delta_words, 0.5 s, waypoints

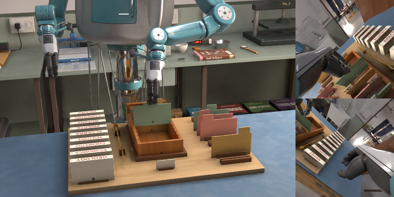R -351 448 1463, 0 100 0, 17 0 -99, 25, tips 15 27 125, 21 66 125, 4 67 125. L -1 526 1363, -6 100 -6, -5 6 100, 0, tips 16 -41 123, 20 -54 125, 4 -53 124. Base. Camera 690, -1 36 93, 100 3 0

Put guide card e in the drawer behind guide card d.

R up 1 cw 1 open 1t500499499i500500500m500500500 L down 32 tipaway 0t501488495i500507497m501505498 B500500500
